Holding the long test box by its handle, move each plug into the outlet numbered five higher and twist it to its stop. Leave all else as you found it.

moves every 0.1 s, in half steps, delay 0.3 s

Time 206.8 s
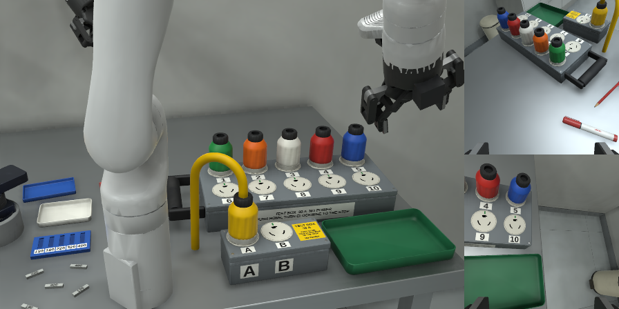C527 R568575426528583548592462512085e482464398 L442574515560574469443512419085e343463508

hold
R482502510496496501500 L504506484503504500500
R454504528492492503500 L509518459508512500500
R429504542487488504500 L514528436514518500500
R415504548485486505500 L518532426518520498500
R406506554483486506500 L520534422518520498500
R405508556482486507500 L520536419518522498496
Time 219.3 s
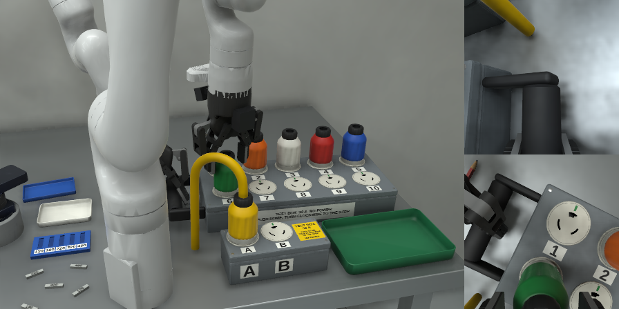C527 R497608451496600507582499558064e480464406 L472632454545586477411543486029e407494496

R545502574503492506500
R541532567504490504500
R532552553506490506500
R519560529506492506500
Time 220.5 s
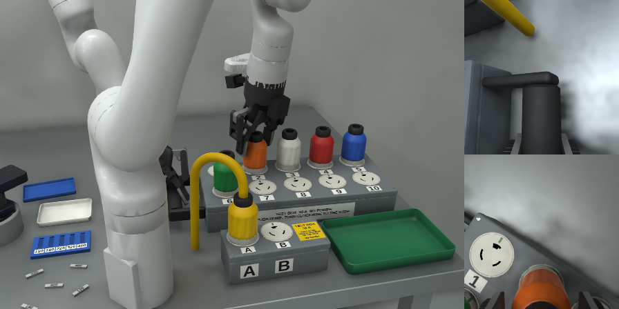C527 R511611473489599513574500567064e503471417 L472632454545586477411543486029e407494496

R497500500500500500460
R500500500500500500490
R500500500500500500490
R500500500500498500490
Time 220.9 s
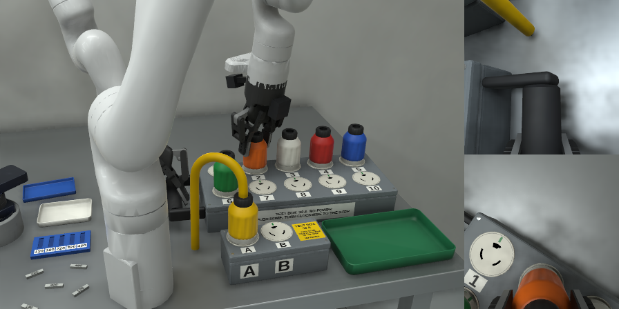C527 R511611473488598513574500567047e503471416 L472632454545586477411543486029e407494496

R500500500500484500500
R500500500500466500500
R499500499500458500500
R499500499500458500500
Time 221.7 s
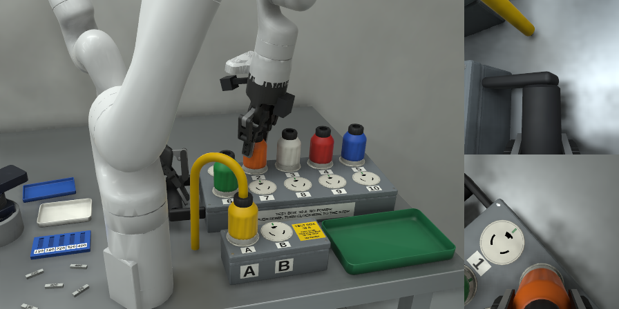C527 R511611473485598509551500586047e507473416 L472632454545586477411543486029e407494496

R500478500499504501500
R500472500499508501500
R500464500500506500500
R501466501499506499500
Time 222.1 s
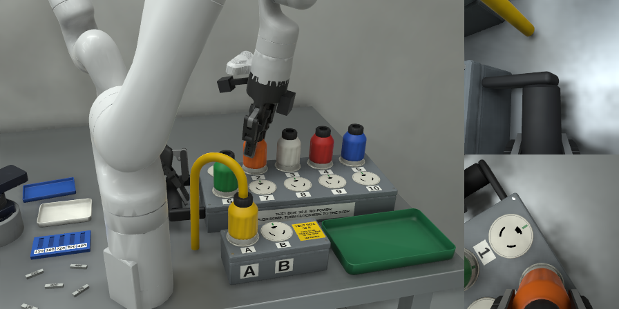C527 R511611473484598508539499592047e510474416 L472632454545586477411542486029e407494496

R501482501
hold
hold
R502500480501500501500
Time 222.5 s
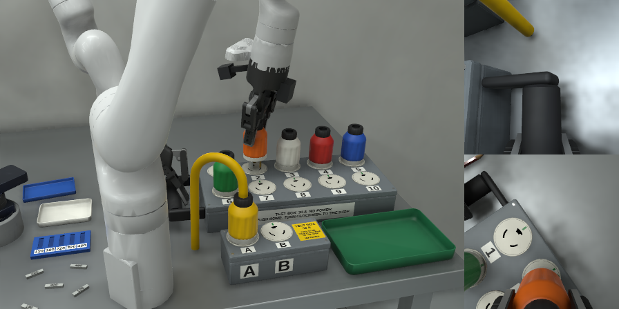C527 R511604473485599507543500590047e505471413 L472632454545586477411542486029e407494496

R508498457
R512500439
R513500432
R509504436
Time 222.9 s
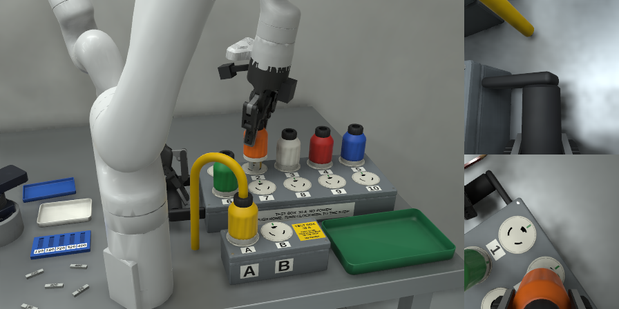C527 R511604470484598507543500590047e504471412 L472632454545586477411542486029e407494496

R508506452
R504506473
hold
hold
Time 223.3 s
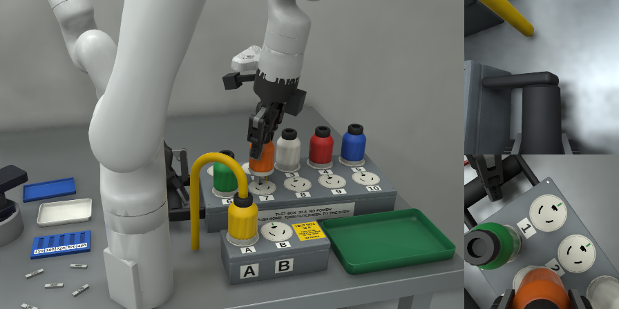C527 R513605456484598508543499590047e500468403 L472632454545586477411542486029e407494496

hold
R503500500
R501504499
R500508500
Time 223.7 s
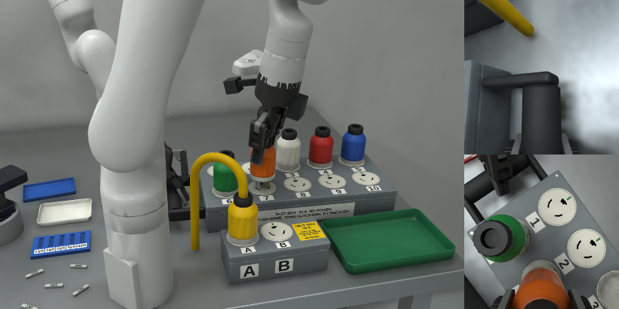C527 R514605454484598508543500590047e499468402 L472632454545586477411542486029e407494496

R500510500
R500508500
hold
hold
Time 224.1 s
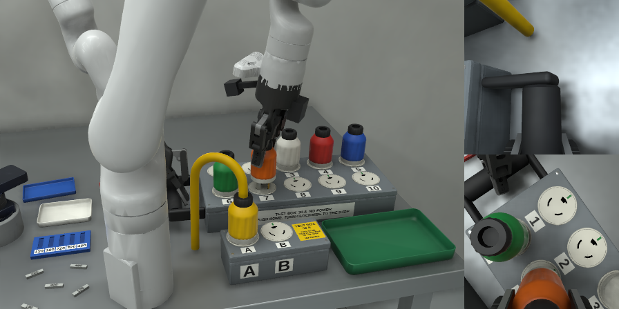C527 R514606454484598508543500590047e500469402 L472632454545586477411542486029e407494496

hold
R500512500
R499524499
R499526499500500500500
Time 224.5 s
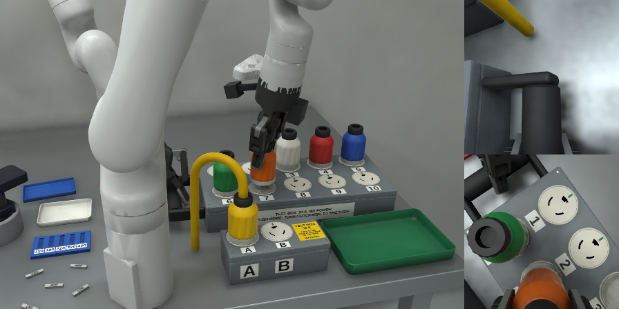C527 R514607454484598508543500590047e501469403 L472632454545586477411542486029e407494496

R497522497
R496526496
R496518496499504501500
R496516496499514501500
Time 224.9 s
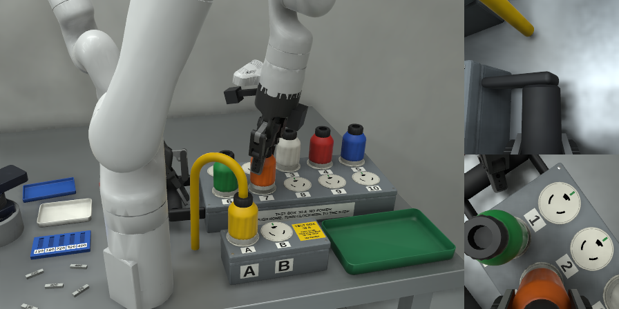C527 R514610454484598508543500590047e504470404 L472632454545586477411542486029e407494496

R497514497499528501500
R499510496499536501500
R500508497499538501500
R501504499500540500500
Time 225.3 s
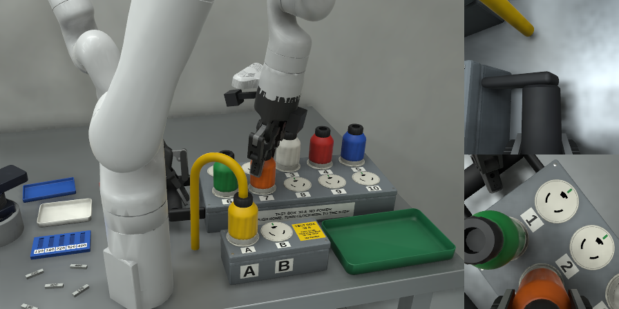C527 R514611454485598509549500587047e504470404 L472632454545586477411542486029e407494496

R501502499500538500500
R501502499500534500500
R501500499500530500500
R503498500
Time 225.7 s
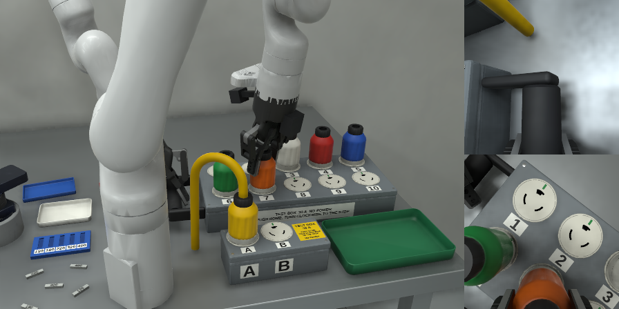C527 R514611454488598513570500571047e500469405 L472632454545586477411542486029e407494496

R503494500
R503494500500512500500
hold
hold
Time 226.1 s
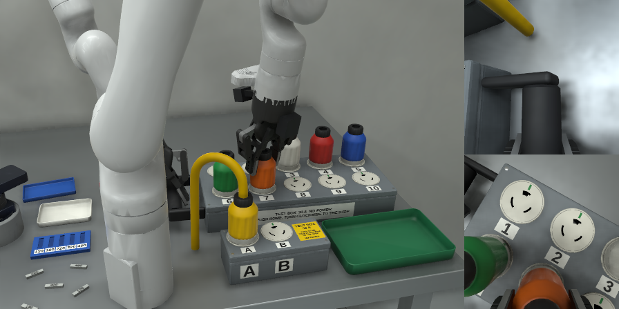C527 R514611454489598514578500562047e498468405 L472633454545586477411542486029e407494496

R503496500500504500517
R501498499500502500500
R501496499
R500490500 L494512503
R497470503499500501500
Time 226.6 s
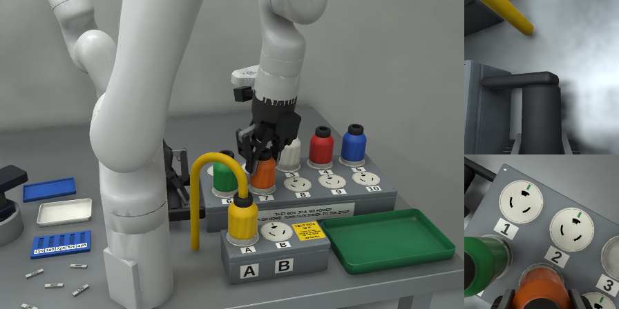C527 R514611454489598514579500561047e498468405 L472633454545587477411542486029e407494496

R503448508 L494514503
R519440529500498500500
R532450550500496500500
R542474566499494501500
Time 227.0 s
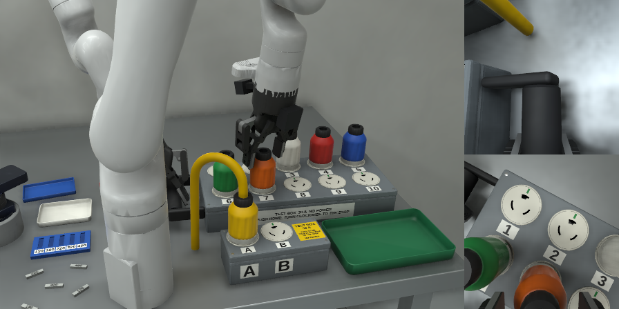C527 R514606454490598514579500561064e495467404 L472633454545587477411542486029e407494496

R547502573499494501500
R542530566499494501500
R531552555500492500500
R518562531
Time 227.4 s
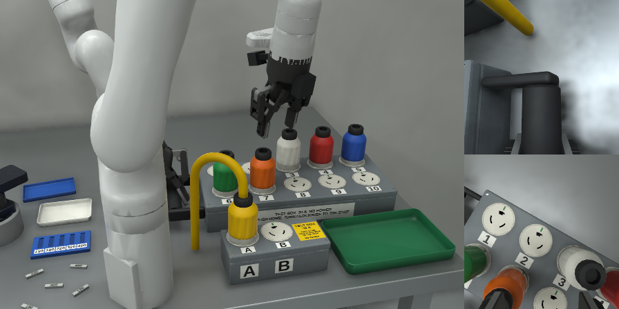C527 R522597466489598514578500563064e494467405 L472633454545586477411543486029e407494496

R507558513501496499500
R503536503
hold
R497500500
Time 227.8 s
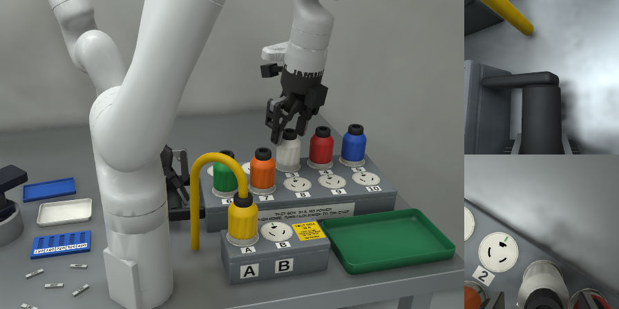C527 R528608475488598513575500566064e510474415 L472633454545586477411543486029e407494496

R497500500500500500500
R500500500500500500460
R501500501500500500460
R500500500500500500460
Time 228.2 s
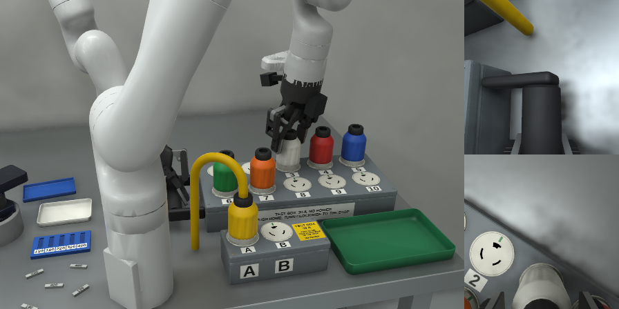C527 R528611475489598513575500567064e513475416 L472633454545586477411543486029e407494496

R500500500500500500460
R500500500500500500490
R500500500500500500490
R500500500500496500490
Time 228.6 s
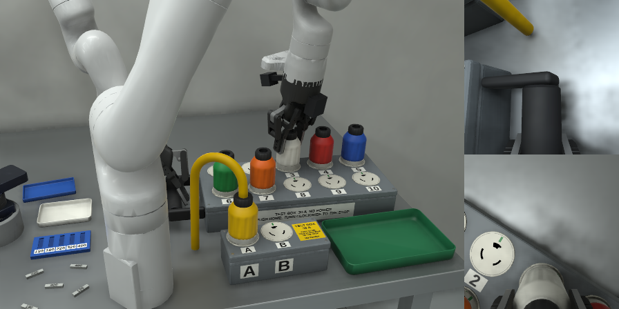C527 R528611475489598513575500566047e513476417 L472633454545586477411542486029e407494496

R500500500500484500500
R500500500500466500500
R500500500500458500500
R500500500500458500500
R500500500500458500500
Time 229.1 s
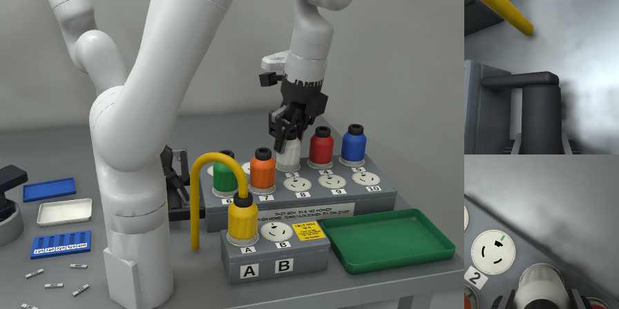C527 R528611475488598512570500572047e513476416 L472633454545586477411543486029e407494496

R500496500500462500500
R500490500500478500500
R500482500
R500478500500502500500
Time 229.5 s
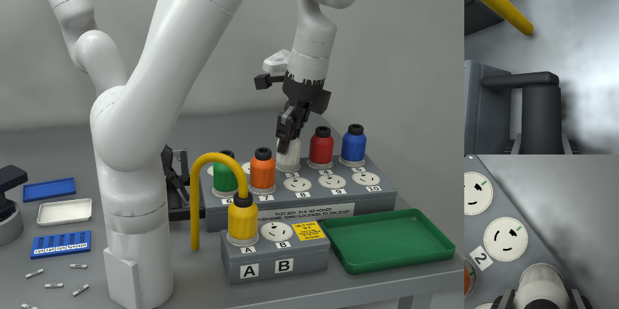C527 R528611475485598508545500589047e518478416 L472633454545586477411543486029e407494496

R500472500500508500500
R501464501
R501464501499504501500
R500482500
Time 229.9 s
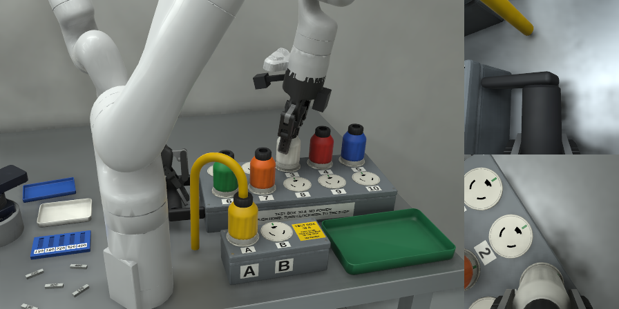C527 R528610475484598507541500591047e519479415 L472633454545587477410542486029e407494496

hold
hold
R500500500
R500500497
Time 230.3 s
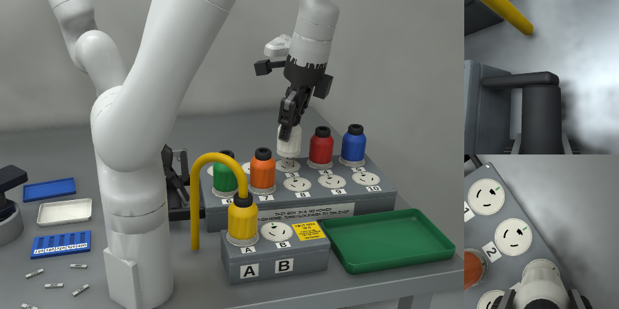C527 R528604475484598507543500590047e515476413 L472633454545586477411542486029e407494496

R502500480
R506500459
R510500440501502499500
R511500430
R511504436
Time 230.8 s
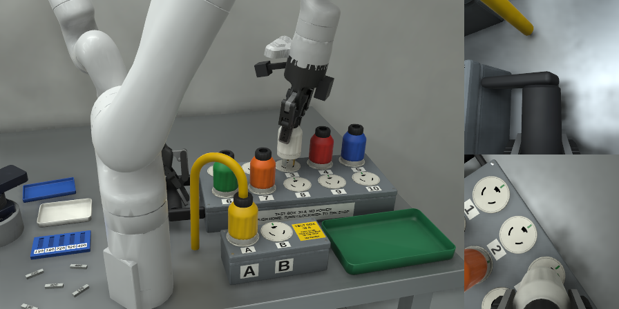C527 R529604472484598507543500590047e515476413 L472633454545586477411542486029e408494496

R508506452
R504504476
hold
R500500500
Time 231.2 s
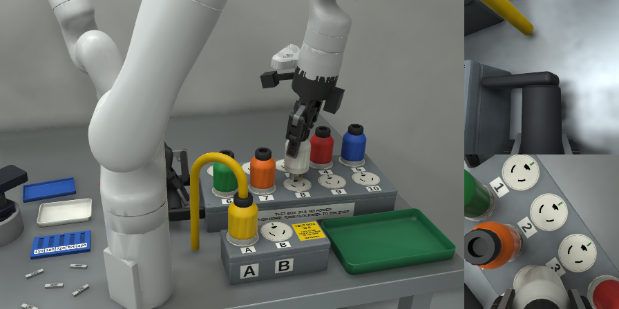C527 R531605459484598508544499590047e511473404 L472633454545586477411542486029e408494496

R500500500
hold
R500502500
R501504499499500499500
R499508499
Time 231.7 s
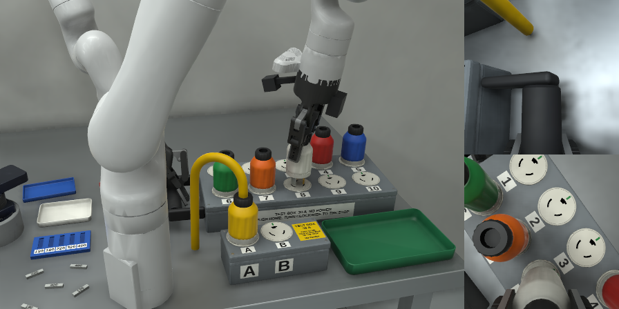C527 R531605457485599508544500590047e511473402 L472633454545586477411542486029e408494496

R499510499
R500508500
R500502500
hold
